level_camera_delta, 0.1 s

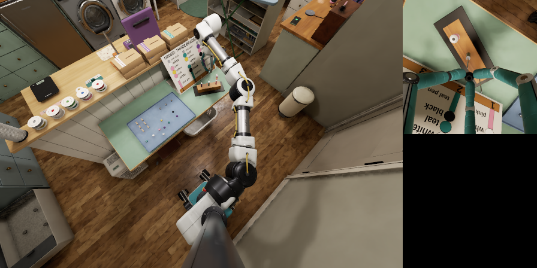R 53 748 762, 0 100 0, -74 0 -68, 12, tips 0 -14 199, 11 6 198, -9 6 198. Base. Camera 951, 0 93 36, 100 0 0

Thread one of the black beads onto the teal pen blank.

R500504500500500500488t500503499i496497499m503498499 B500500500
